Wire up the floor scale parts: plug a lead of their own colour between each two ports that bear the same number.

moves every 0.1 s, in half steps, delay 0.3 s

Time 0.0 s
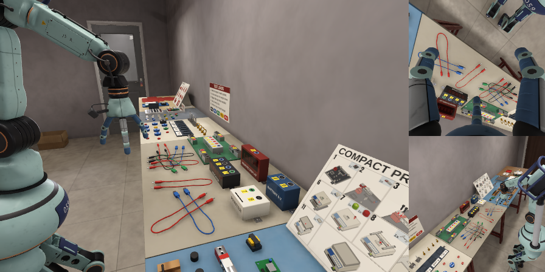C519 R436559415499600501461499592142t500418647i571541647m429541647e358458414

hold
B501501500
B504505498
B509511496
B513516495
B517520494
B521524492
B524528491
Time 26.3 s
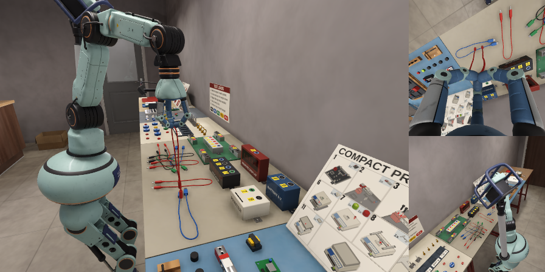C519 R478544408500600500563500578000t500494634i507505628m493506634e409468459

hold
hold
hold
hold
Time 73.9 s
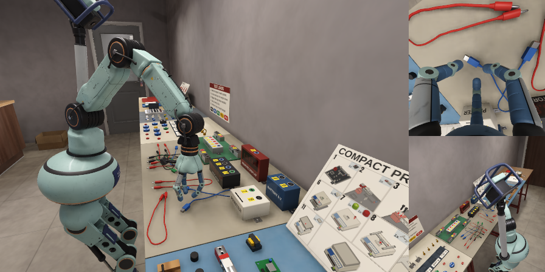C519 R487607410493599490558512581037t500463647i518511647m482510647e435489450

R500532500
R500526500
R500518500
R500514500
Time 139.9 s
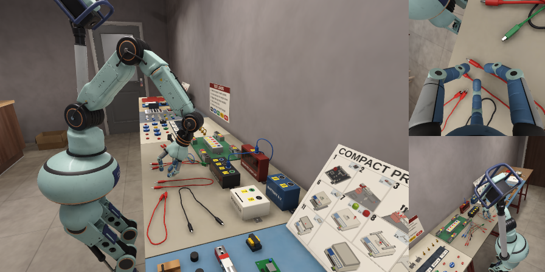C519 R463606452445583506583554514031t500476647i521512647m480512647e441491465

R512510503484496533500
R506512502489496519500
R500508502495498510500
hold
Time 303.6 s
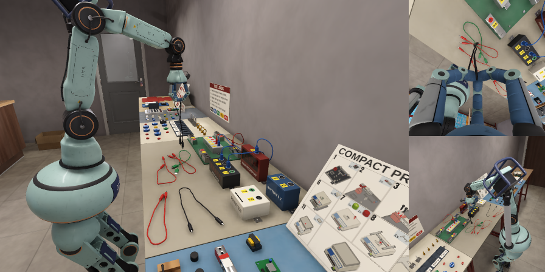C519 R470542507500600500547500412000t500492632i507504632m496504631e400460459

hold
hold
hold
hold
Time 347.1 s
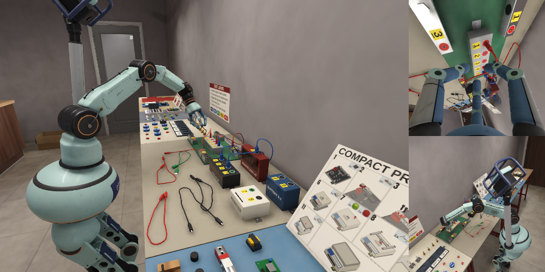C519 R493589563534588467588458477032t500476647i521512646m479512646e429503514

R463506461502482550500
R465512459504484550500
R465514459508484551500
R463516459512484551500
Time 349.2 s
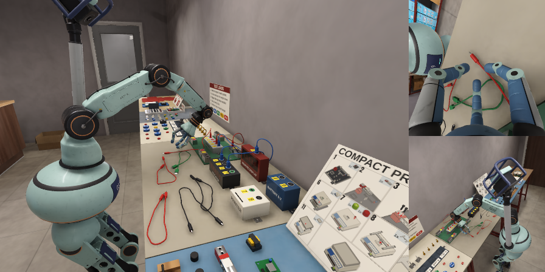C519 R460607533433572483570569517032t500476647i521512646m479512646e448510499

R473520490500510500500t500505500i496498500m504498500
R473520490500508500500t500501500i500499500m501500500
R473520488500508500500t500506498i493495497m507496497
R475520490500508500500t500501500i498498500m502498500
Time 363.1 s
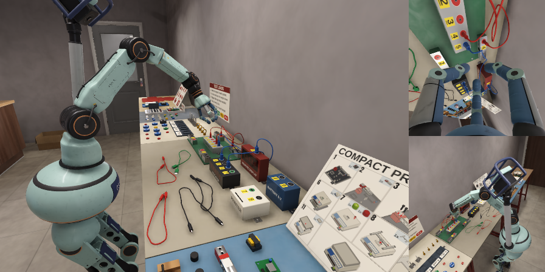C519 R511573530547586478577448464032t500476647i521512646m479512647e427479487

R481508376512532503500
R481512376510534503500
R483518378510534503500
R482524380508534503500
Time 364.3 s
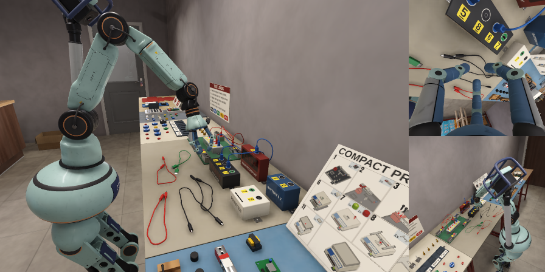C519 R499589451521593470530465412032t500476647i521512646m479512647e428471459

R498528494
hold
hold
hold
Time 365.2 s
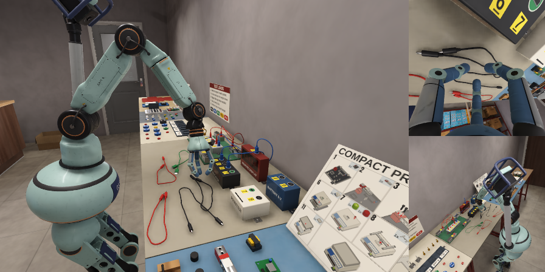C519 R498604442510594467526465410032t500476647i521512646m479512647e438478458

R508534497
R502528498
R500522498
R500516500
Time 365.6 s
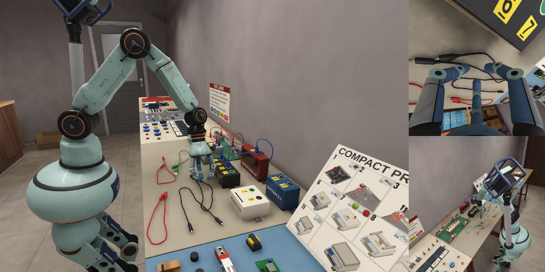C519 R500611441510594467526465410032t500476647i521512646m479512647e443482458

R498512502
R488506505
R475502510
R467500516
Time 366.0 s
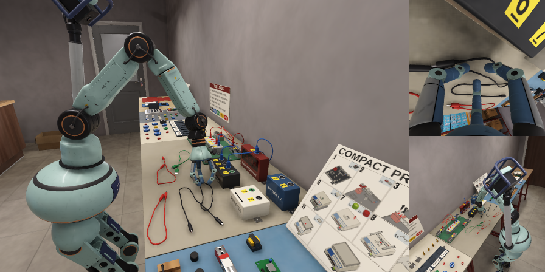C519 R500615441510594467526465410032t500476647i521512646m479512647e445484458

R467500518502500502500
R475500518
R487500519500500500500
R495500520
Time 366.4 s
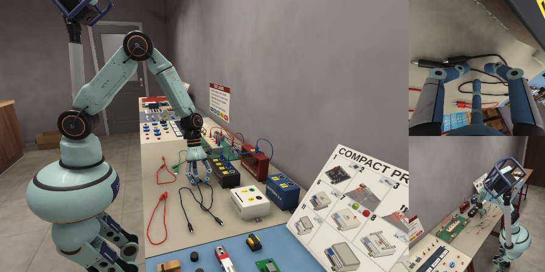C519 R494615444510594467526466410032t500476647i521512646m479512646e443482459

R501500516
R507500515
R513500513
R515500513
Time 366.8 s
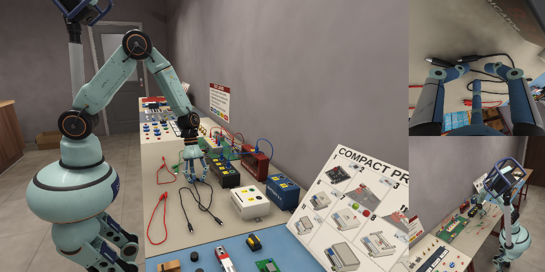C519 R492615448510594467526465410032t500476647i521512646m479512647e442482462

R515500511
R512500507
hold
R498492498
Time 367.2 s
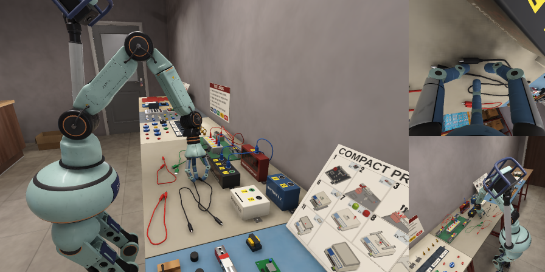C519 R495615451510594467526465410032t500476647i521512646m479512647e443483463

R496486494
R496490496
hold
hold
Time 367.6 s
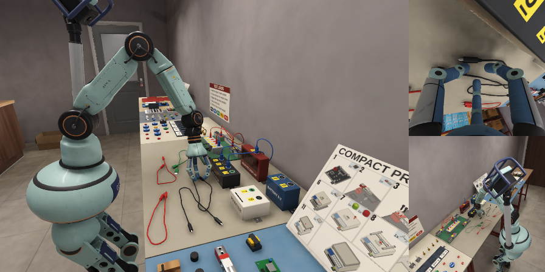C519 R495614451510594467526466410032t500476647i521512646m479512646e442482463

hold
R504482498514504503500
R506468494530508504500
R506472494536508505500
R506486494536508505500
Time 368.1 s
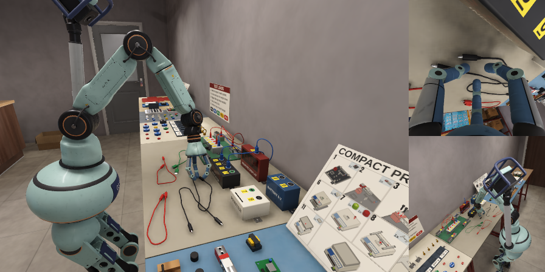C519 R495613451509594468526467409032t500476647i521512646m479512647e441481461

R508494497536508505500
R508498497536508507500
R506498496538508507500
R506498496538508505500
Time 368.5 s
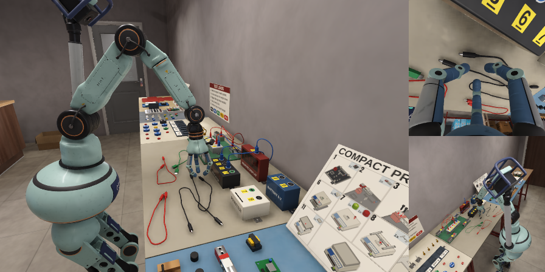C519 R496608450505600494520493402032t500476647i521512646m479512646e439478453

R504502496536508505500
R504504498536508505500
R506504498538508505500
R506504498538508505500
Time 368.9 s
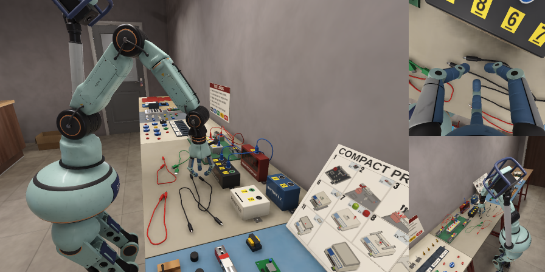C519 R498608451501597525513525404032t500476647i521512646m479512646e442481445

R506506498536508505500
R506508498536508507500
R504512498536508507500
R504516498534508504500
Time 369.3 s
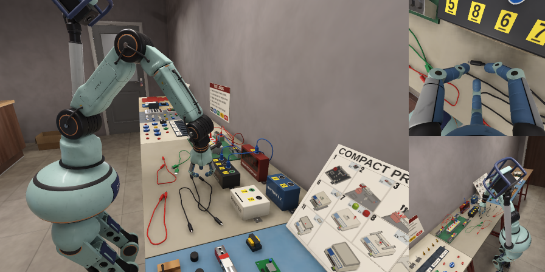C519 R499608451500588548507548413032t500476647i521512646m479512646e447487437

R504524500522506502500
R502530502508502501500
R500528502
R498520500
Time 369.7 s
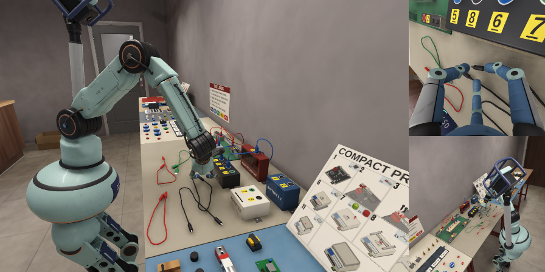C519 R501610451500573568501568427032t500476647i521512646m479512646e453496429

R490510497
R482502497
R480500495
R478500494
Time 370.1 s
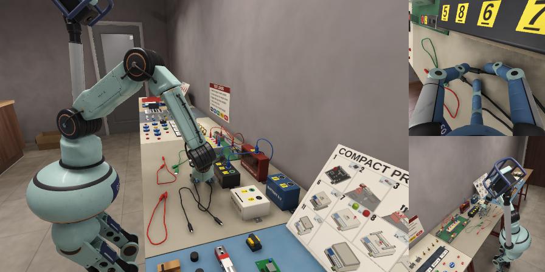C519 R501616452500572569500569428032t500476647i521512646m479512646e455499428

R480500495
R482500495
hold
hold
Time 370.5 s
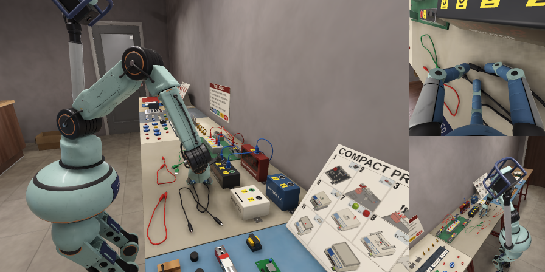C519 R496616451500572569500569428032t500476647i521512646m479512646e454497427

R504496500
R508492501500498500500
R511486493500492500500
R511480481500486500500
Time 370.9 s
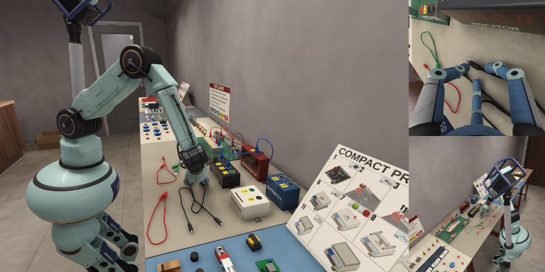C519 R495615450500572569500569428032t500476647i521512646m479512646e453497427

R510476477500482500500
R510476477500482502500
R510476477500482502500
R510478479500482500500
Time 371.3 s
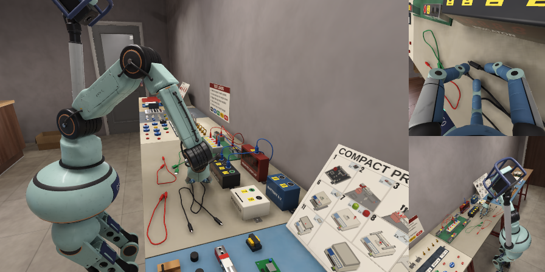C519 R497612447495572569506569428032t500476647i521512646m479512646e453497426

R507486486
hold
hold
hold
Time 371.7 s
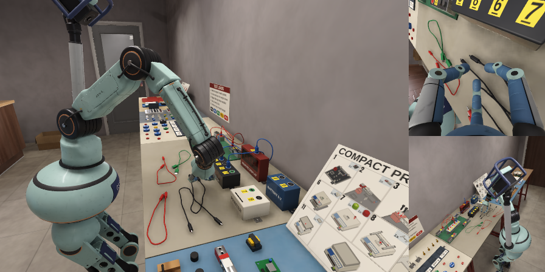C519 R498607442486572568515569429032t500476647i521512646m479512646e454498425

hold
R499510512500494500500t500505500i496498500m504498500
R498518524500488500500
R498520530500488500500t500505500i496498500m504498500
R498518528500488500500t500501500i498499500m501499500
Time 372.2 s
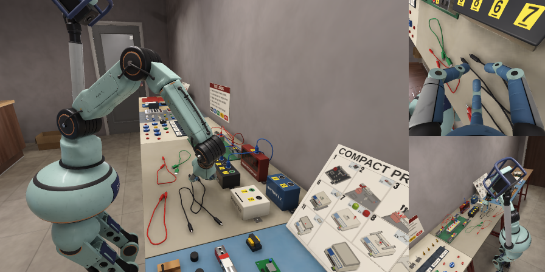C519 R498607443485572567516569430030t500477647i521512646m480511647e454499426

R498520528500488500500t500506498i493496497m507496497
R498520526500490500500t500501500i498498500m502499500
R499522518500494500500t500507498i493496497m508496497
R497526510t500499500i502501501m498501501
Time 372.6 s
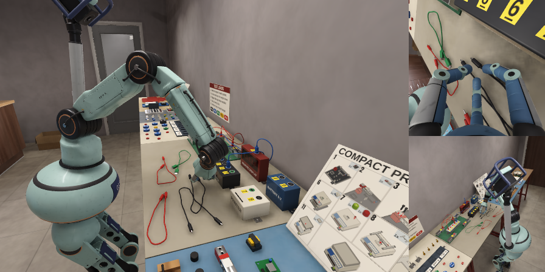C519 R498612450478572566523569431020t500482646i516510646m484509646e457502429

R498522502i502501501m498501501
R500514500t500496501
hold
Ri502503502m498503502
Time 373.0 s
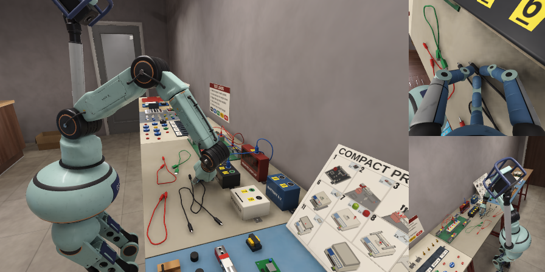C519 R497617452476572565524569432015t500484646i514507645m487507645e459505430

Rm498504502
Ri503504503m497505502
Rt500504500i493497499m507498500
Ri490497497m510497497
hold
R500502500
hold
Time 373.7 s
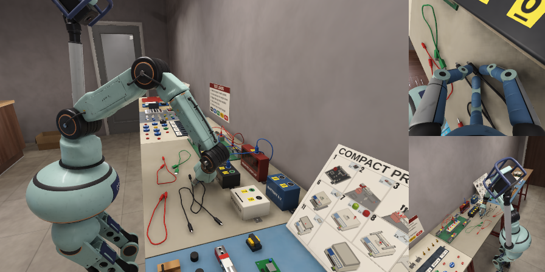C519 R497617452477572565524569432010t500484646i511505645m489505645e460505430

hold
Ri495500498
Rt500501501
Rm505500498
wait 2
R500490500
R500476500
R500452500t500500499
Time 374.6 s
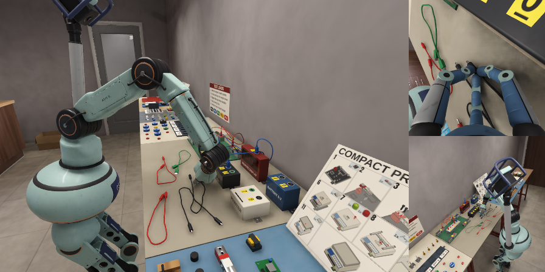C519 R497618452477572565524569432006t500487647i509504644m491503645e460506430

R500436500i493499497m507499497
R500456500i493498497m508498497
R500486500i492498497
hold
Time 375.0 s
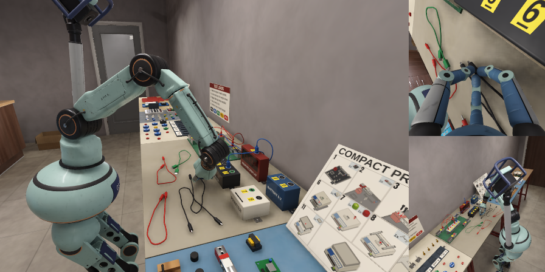C519 R497608452477572565524569432005t500487647i509504645m491504645e456499431

hold
R500482500500498494500
R500464500501498486500
R498458500504498478500
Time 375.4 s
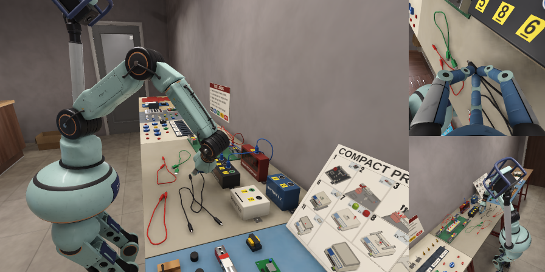C519 R497606452477572565524569432005t500487646i508503645m491503645e455498431

R498462500506496470500
R500466500506494466500
R500470500507492464500
R500472500505492464500
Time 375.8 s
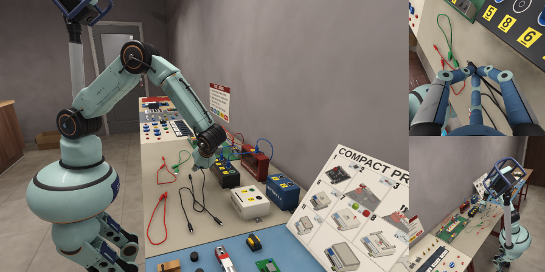C519 R497599452485574566534567434005t500487646i508503645m491503645e449490432

R502472500502492466500
R502474500500492466500
R502476502498492466500
R502478502496492466500
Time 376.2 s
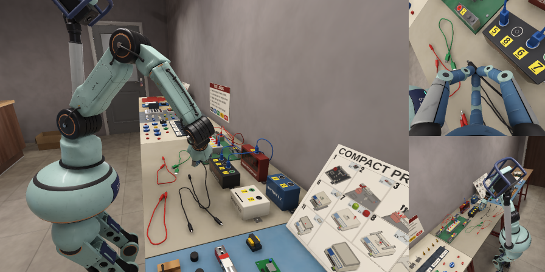C519 R498593452501573569555557439005t500487646i508503645m491503645e442482433

R504478502494492466500
R506478502492490465500
R506480502490490467500
R508480503488490467500
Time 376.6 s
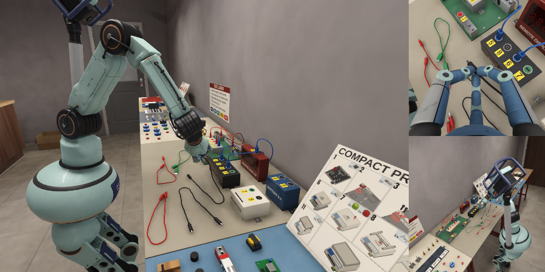C519 R499587453517571568571539442005t500487646i508503645m491503645e435477435

R510482505488490467500
R512484507486488469500
R514486507486488471500
R516490507484488471500
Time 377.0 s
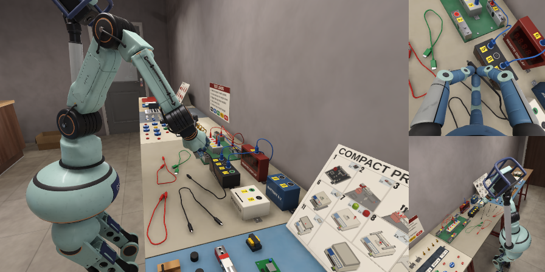C519 R501583453530570564583514445005t500487646i508503645m491503645e430472437

R517490509484488471500
R517492511482486473500
R517494511482486473500
R517494511480486472500
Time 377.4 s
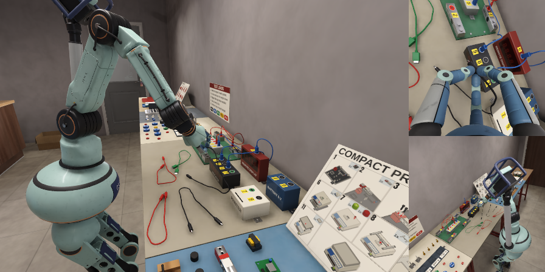C519 R505580454541569559587488453005t500487646i508503645m491503645e427470440

R517494511480486474500
R517494513480484474500
R517496513478484476500
R517498515478484476500
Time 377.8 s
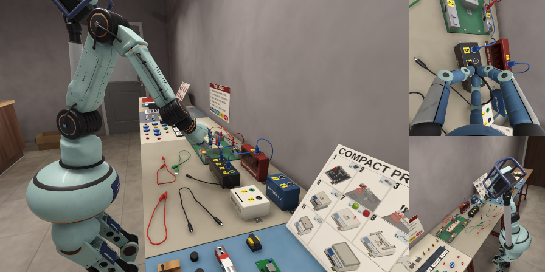C519 R509578457550568554587464466005t500487646i508503645m491503645e425469442

R517498515478484476500
R519498515475484478500
R519500515475484480500
R519504517475484480500
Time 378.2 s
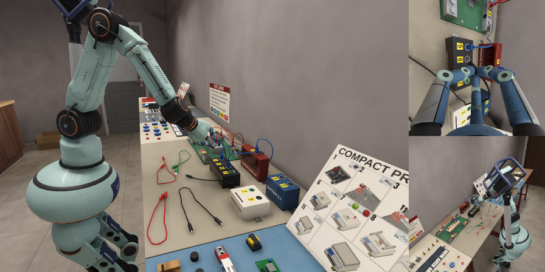C519 R513577460556567549581444484005t500487646i508503645m491503645e425469445

R519508515473484482500
R519514515473482484500
R519520517473482484500
R517528515471482488500
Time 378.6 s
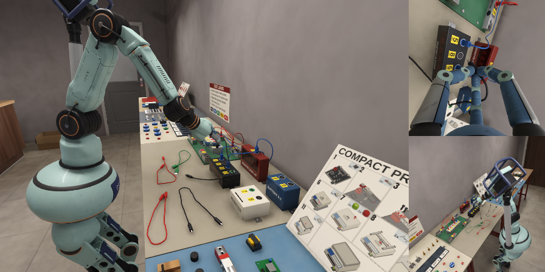C519 R517578463561566544572431505005t500487646i508503645m491503645e426469447

R515536513472482492500
R509540509482488497500
R504538504490494501500
R502522500
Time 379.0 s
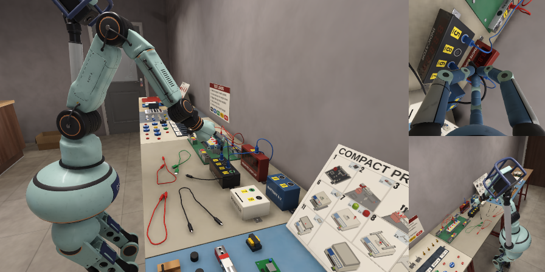C519 R521583467562569537562427530005t500487646i508503645m491502645e431472450

R500506500
hold
hold
hold
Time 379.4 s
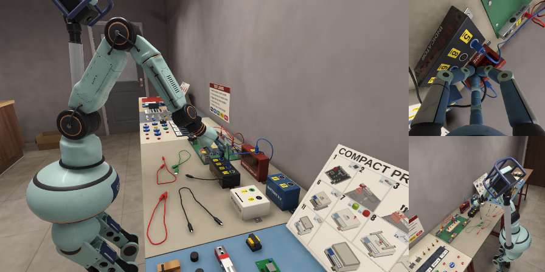C519 R522590467561571535560430538005t500487646i508503645m491502645e434474450

R504508500494500500500
R506514500488500499500
R506516500486500499500
R506516500488500501500
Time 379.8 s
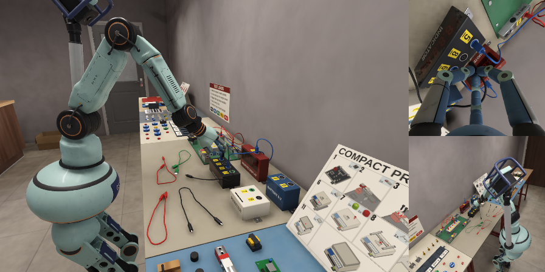C519 R522590467561572534560430539005t500487646i508503645m491502645e434474450

R506514500492500501500
R504510500
R504508498
R504508498
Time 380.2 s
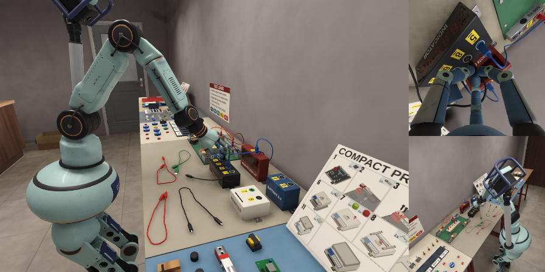C519 R524594467561574528560434545005t500487646i508503645m491502645e436476452

R504508500
R504508500
R504508500
R502508500
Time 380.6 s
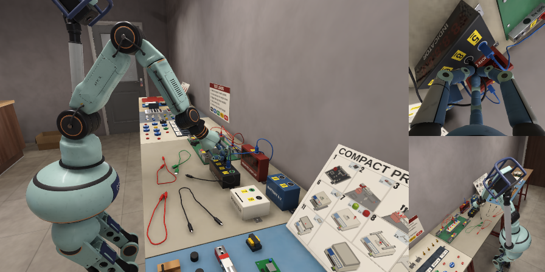C519 R525595467561574528560434545005t500487646i508504645m491503645e438477452

R498508500
hold
hold
Ri494495496
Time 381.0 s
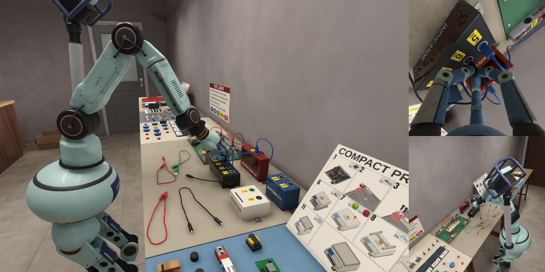C519 R525596467561574528560434545005t500487646i507506645m491504645e438478452

hold
hold
R500504500
R500502500
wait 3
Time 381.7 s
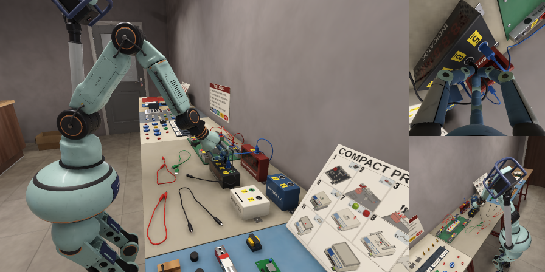C519 R525596467561574528560434545005t500487646i507506645m491504645e438477452

R500498498
R500496498
R498496500
R498498502502500498500
R498500502
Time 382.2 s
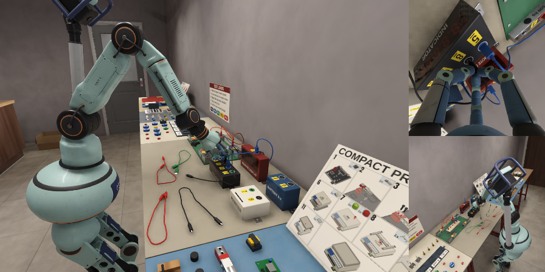C519 R525596467561574528560434545004t500487646i508504645m492502645e438477452

R498502500
R500506500
R500510500
R500510500
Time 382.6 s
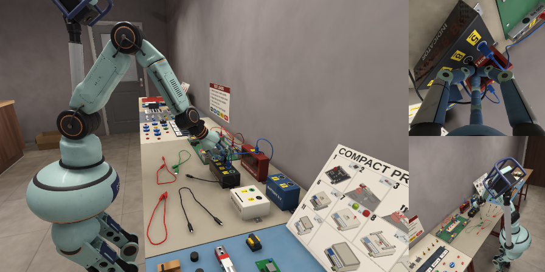C519 R525595467562574528560433544004t500487646i508504645m492502645e438477452

hold
R500508500
hold
R498508500
